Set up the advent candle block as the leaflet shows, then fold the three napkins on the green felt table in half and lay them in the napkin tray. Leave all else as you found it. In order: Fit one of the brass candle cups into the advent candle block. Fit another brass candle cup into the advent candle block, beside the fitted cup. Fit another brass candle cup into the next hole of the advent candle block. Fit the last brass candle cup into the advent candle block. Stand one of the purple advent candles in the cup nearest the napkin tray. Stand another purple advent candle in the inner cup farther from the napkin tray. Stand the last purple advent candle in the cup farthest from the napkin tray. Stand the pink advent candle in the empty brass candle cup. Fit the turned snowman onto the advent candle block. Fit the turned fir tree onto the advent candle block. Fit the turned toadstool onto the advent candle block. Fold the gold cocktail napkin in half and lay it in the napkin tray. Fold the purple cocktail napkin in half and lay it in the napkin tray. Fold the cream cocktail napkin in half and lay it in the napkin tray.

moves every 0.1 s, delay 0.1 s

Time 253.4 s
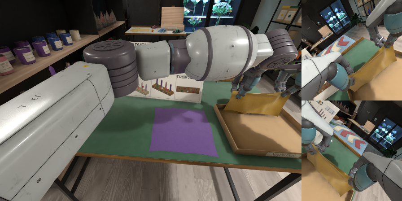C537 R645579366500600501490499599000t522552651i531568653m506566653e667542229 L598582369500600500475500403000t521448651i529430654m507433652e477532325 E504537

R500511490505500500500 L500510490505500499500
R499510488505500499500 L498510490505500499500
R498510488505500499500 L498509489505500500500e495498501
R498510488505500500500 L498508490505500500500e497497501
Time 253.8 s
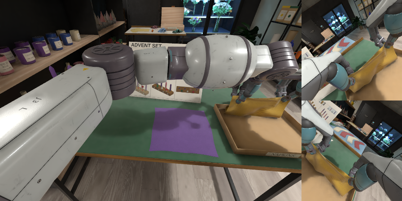C537 R645583362501600507490493599000t522552651i531568653m506566653e668542222 L598586366501600506475506403000t521448651i529430654m507433652e475534326 E504537

R499510489505500500500 L499508490505500500500
R500510489505500500500 L500508491504500500500
R500509489505500500500 L500508491504500500500
R500509488505500500500 L499508491504500500500e498507501
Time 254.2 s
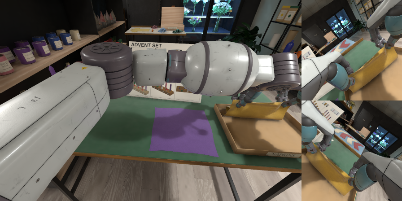C537 R645587358502599514490486599000t522552651i531568653m506566653e669541214 L598588363501599513475513404000t521448651i529430654m507433652e474533326 E504537

R499510488505500500500 L499507490505500500500e498512501
R499510489505500500500 L499508491505500500500e500515500
R499509490504500500500 L500507491505500500500e499514500
R499510489504500500500 L499509490504500500500e499511500
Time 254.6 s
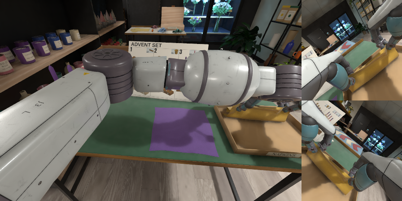C537 R644590354502598521490479597000t522552651i531568653m506566653e670539206 L598591359502598520475520405000t521448651i529430654m507433652e474537326 E504537

R499511489504500500500 L499509490504500500500e500508500
R500509489505500500500 L500508491505500500500e501508499
R499510488504500500500 L500509490505500500500e501514499
R500510489504500500500 L500510490504500500500e501517499
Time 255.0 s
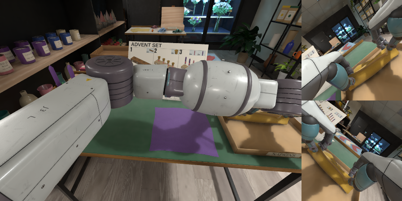C537 R644594349502596527490473596000t522552651i531568653m506566653e670538200 L597595355502596526475526407000t521448651i529430654m507433652e474541326 E504537

R499510490504500500500 L499509490504500500500e500518499
R499510489504500500500 L499509491504500500500e501518498
R499509489504500500500 L499508490505500500500e501517498
R500509490504500500500 L499507491504500500500e501517498
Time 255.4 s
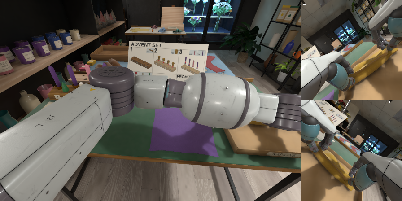C537 R643598346503595532490469594000t522552651i531568653m506566653e670535194 L597597352502595531475531408000t521448651i529430654m507433652e474548326 E504537

R500508491504499500500 L500507492504500500500e501516498
R500506493 L500506494
R499505495502500500500 L500504495502500500500
R499503497 L499502498
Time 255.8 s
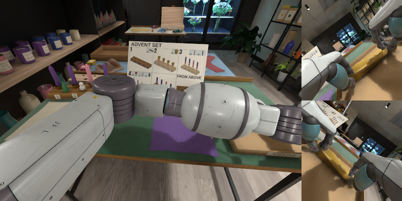C537 R643601342503593537489464593000t522552651i531568653m506566653e669534190 L597600349503593536475536410000t521448651i529430654m507433652e474554325 E504537

hold
hold
hold
R501496502499500500500 L500496502
R501490504 L501491503
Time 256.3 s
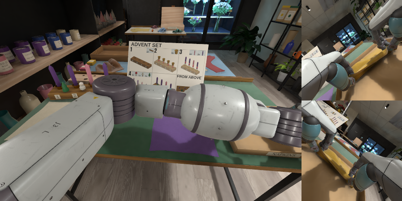C537 R643601341503593538490463592000t522552651i531568653m506566653e669534189 L597601348503593537475536410000t521448651i529430654m507433652e474554325 E504537

R500485507499500500500 L501486506499500500500
R500483508499500500500 L500483507
R501480511499500500500 L500481509499500500500
R501479512499500500500 L501481510498500500500e498487502
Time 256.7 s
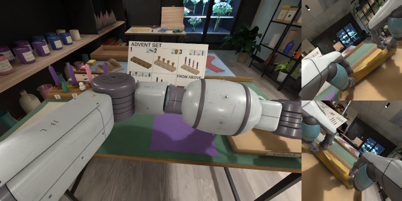C537 R643596344503593536490464593000t522552651i531568653m506566653e669534190 L597596350502593536475535410000t521448651i529430654m507433652e474552325 E504537

R501479513498500500500 L501480511
R501480513 L501480512498500500500
R501478514499500500500 L501481512
R501479515499500500500 L501480513
